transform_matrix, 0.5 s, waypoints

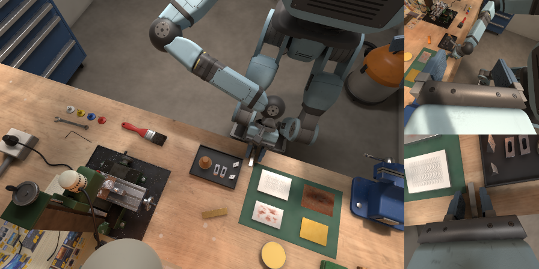R 573 -102 25, 68 0 -74, 0 -100 0, 32. L 406 106 385, 20 -90 -37, -98 -21 -1, 94. Camera 880 -189 763, -39 -13 -91, -34 94 1
right matrix: 0.736 0.002 0.677 0.573 0.003 -1.000 -0.001 -0.102 0.677 0.003 -0.736 0.025; gripper: 0.032
left matrix: 0.070 -0.977 0.202 0.406 -0.369 -0.213 -0.905 0.106 0.927 -0.011 -0.375 0.385; gripper: 0.094

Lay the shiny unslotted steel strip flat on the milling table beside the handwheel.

right matrix: 0.736 0.002 0.677 0.574 0.003 -1.000 -0.001 -0.101 0.677 0.003 -0.736 0.022; gripper: 0.000
left matrix: 0.069 -0.977 0.202 0.406 -0.368 -0.213 -0.905 0.106 0.927 -0.011 -0.374 0.386
